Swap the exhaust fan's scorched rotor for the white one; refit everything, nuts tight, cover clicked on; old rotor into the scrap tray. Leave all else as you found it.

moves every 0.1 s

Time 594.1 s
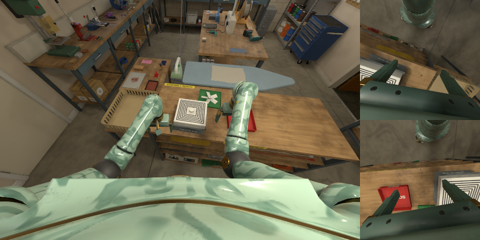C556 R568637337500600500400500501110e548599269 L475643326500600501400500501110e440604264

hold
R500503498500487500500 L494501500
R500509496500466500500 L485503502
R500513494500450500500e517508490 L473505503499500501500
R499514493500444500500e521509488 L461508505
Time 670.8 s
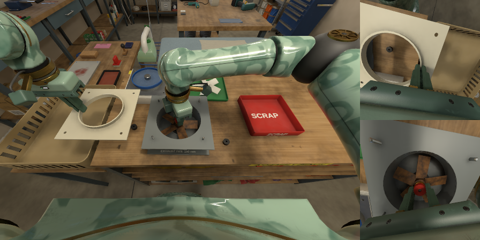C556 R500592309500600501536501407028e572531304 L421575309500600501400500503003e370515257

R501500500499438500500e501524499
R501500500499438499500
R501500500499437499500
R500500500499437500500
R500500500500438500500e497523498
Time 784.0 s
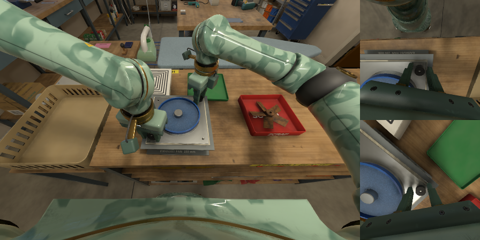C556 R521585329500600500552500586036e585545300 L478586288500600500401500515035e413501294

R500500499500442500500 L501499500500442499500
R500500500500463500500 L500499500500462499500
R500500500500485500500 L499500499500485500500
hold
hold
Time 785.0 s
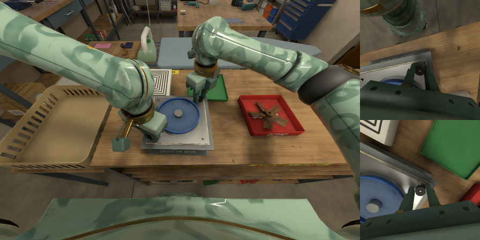C556 R521586330500600500584500554023e585544300 L478586288500600500418500557023e411505295

R500499499500563500500 L500500499500562500500
R500499498500562500500 L500500499500563500500
R499499498500562500500 L501500499500563500500
R499499498500562500500e500484501 L501500499500563500500
R499499498500562500500 L501500498500562499500
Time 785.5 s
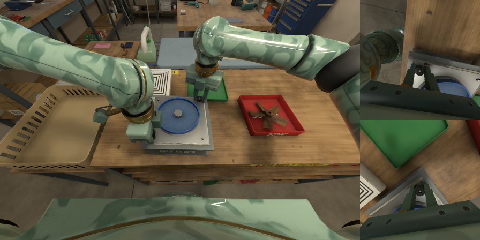C556 R521586330500600500585500448023e587533300 L478586289499600500516500599023e408515297

R498499499501562500500 L501500498500562499500e496525503
R498499499501563500500 L501500498500563499500
R498499499501563500500 L501500498500563499500
R498499500500562500500 L501500497500562499500
R498499500500562500500 L500500497499562500500
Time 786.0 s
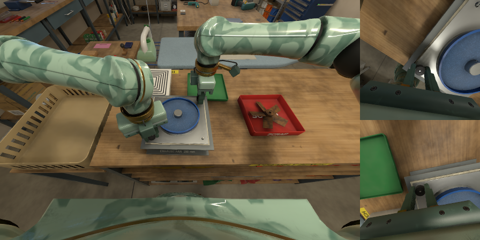C556 R521586329500600500490500401023e587523300 L478586289500600501596500529023e406526298

R498499501501563500500 L500500497499563500500e500525501
R498499501501563499500 L500500497499563500500
R498499502501562499500 L500501497499563500500
R498499502501562500500 L499501497499563500500
R498499502501563500500 L499501497499563500500
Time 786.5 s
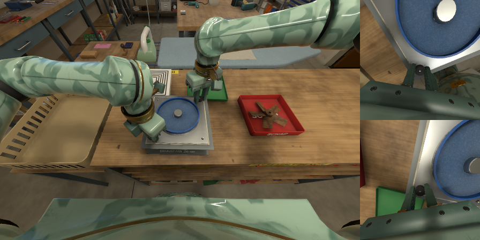C556 R521586329500600499406499466023e584513299 L478586289500600501568500426023e407538298

R499499503501563499500 L499501497499563500500e503525498
R499499503501562499500 L498501497499563500500
R500499503501562499500 L498501497499562500500
R500499503501554499513 L498501497499554500513e505521497
R501499503501513499500 L498501498500513501500
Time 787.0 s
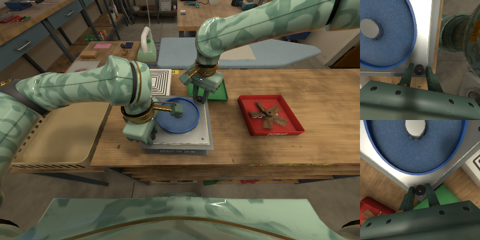C556 R520586329499600500419499559029e579503297 L478586289500600500477500403032e409550297

R500499502501467499500 L499500499500467500500
R500500499500442499500 L501499499500443500500
R500500499500437499500 L501499499500438500500e496479502
R500500499500438500500 L500500499500437500500
R500500499500438500500 L500500500500437500500
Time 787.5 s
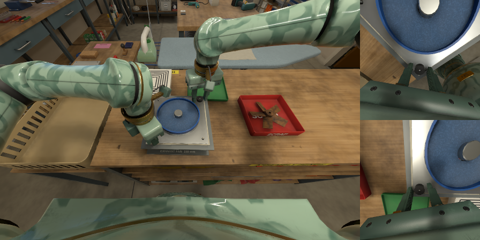C556 R521586330500600500406500466036e583512299 L478587288500600500568500427036e407541298

R500500499500437500500 L500499500500438500500
R500500499499437500500 L500499500500438500500
R500500500500438500500 L500499499500438500500e499481500
R500500500500438500500 L500499499499437500500
R500500499500437500500 L500499499500437500500
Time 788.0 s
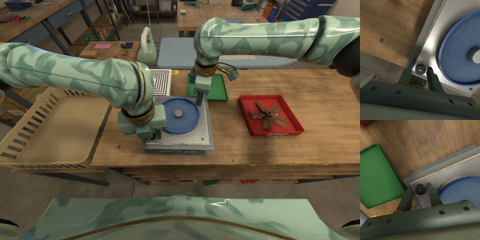C556 R521586330500600500490500401036e586523300 L478587288500600500596500530036e407530298

R500500499500437500500 L500499500500438500500
R500499499500438500500 L500499499500438500500
R500499499500438500500 L500500500500438500500
R499500499500438500500 L500500500500438500500
R499500499500438500500 L500499500500438500500e503482498
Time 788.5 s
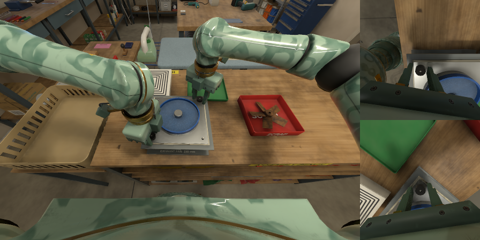C556 R521586330500600500585500448036e587533301 L478587289500600500515500599036e408518298

R500500500500437500500 L500499499500437500500
R500500499500437500500 L500499499499437500500
R500499499500438500500 L500499499500438500500
R499500499500438500500 L500499499500438500500
R499500500500437500500 L500499499500438500500
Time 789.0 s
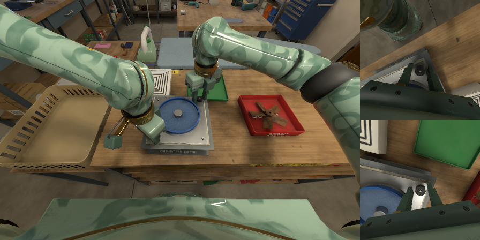C556 R521586330500600500584500554036e586542300 L478586288500600500417500556036e411506296

R500500500500437500500 L500499500500437500500
R500499499500438500500 L501500500500438500500e508480495
R500500499500442500500 L501500500500442499500
R500500499500462500500 L500499499500462499500
L500499499500485500500
